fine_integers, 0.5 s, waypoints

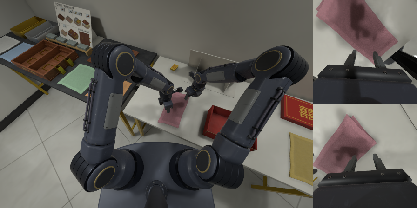R 500 -230 78, 8 9 -99, 43 -90 -4, 50. L 417 -70 79, -1 -12 -99, -97 -25 4, 50. Base. Head 0 60. Camera 40 -1 777, 50 0 -87, 0 -100 0
49980,-23029,7771,-29972,-6742,-1503,5043,41709,-7011,7864,24067,-18586,990,5035,0,0,0,3,10448

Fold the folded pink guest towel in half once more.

45346,-19733,5524,-26149,-15321,-2374,5043,46795,-8998,5470,16971,-24515,1504,5035,-5,-14,3,3,10437
